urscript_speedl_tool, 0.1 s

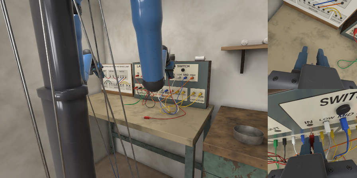R 250 151 1033, 38 77 51, 80 0 -60, 12. L -267 140 1170, 22 75 63, 94 0 -33, 27. Base. Camera 373, -1 22 98, 100 5 0

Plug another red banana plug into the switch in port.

speedl(in_tool([0.029, 0.000, 0.028, 0.00, 0.00, 0.00]), a=5) # right
rq_move(255) # right
speedl(in_tool([0.000, 0.000, 0.000, 0.00, 0.00, 0.00]), a=5) # left
rq_move(183) # left
set_base([0.000, 0.000, 0.00])
